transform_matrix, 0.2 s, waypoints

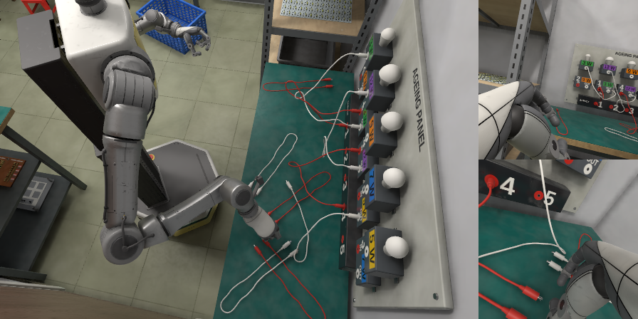R 309 -592 846, 13 4 -99, 30 -95 0, 11, tips 17 32 122, 18 70 124, 7 47 80, -11 44 71. L 359 186 940, 17 -84 -52, -90 8 -43, 11, tips 17 -32 122, 18 -70 124, 7 -47 80, -11 -44 71. Base. Camera 142 -787 1868, 15 42 -90, 92 -38 -2
right matrix: 0.944 0.303 0.132 0.309 0.300 -0.953 0.041 -0.592 0.139 0.001 -0.990 0.846; gripper: 0.011; thumb: 0.017 0.032 0.122; index: 0.018 0.070 0.124; middle: 0.007 0.047 0.080; ring: -0.011 0.044 0.071
left matrix: -0.398 -0.901 0.171 0.359 -0.541 0.080 -0.837 0.186 0.741 -0.425 -0.519 0.940; gripper: 0.011; thumb: 0.017 -0.032 0.122; index: 0.018 -0.070 0.124; middle: 0.007 -0.047 0.080; ring: -0.011 -0.044 0.071
base: 0.000 0.000 0.000

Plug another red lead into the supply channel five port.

right matrix: 0.946 0.299 0.125 0.318 0.292 -0.954 0.067 -0.589 0.139 -0.027 -0.990 0.839; gripper: 0.010; thumb: 0.016 0.032 0.122; ring: -0.011 0.044 0.072
left matrix: -0.397 -0.902 0.170 0.359 -0.541 0.080 -0.837 0.186 0.742 -0.424 -0.520 0.940; thumb: 0.016 -0.032 0.122; index: 0.018 -0.070 0.123
